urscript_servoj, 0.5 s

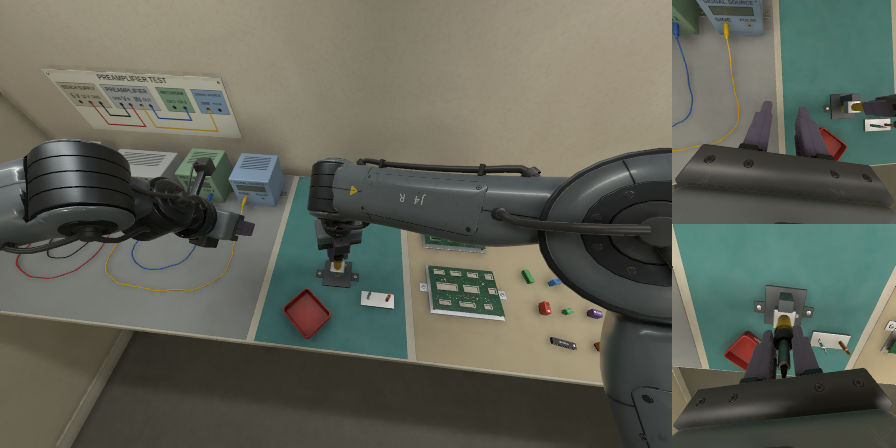R joints 119 -7 -130 79 -52 36 -19, 523 35 132, 0 0 -100, 29 -96 0, 24. L joints 128 56 -117 124 -65 -4 -35, 511 246 233, 49 -10 -87, -20 -98 0, 32. Torso joints 472. Camera 233 8 665, 58 6 -81, 11 -99 0
servoj([2.0728, -0.1177, -2.2608, 1.3823, -0.9047, 0.6202, -0.3312]) # right
rq_move(190) # right
servoj([2.2390, 0.9789, -2.0455, 2.1608, -1.1405, -0.0733, -0.6176]) # left
rq_move(168) # left
set_torso([0.472])

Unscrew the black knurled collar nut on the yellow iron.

servoj([2.0753, -0.1148, -2.2582, 1.3873, -0.9039, 0.6205, -1.4269]) # right
rq_move(255) # right
servoj([2.2398, 0.9791, -2.0452, 2.1619, -1.1417, -0.0720, -0.6166]) # left
set_torso([0.471])
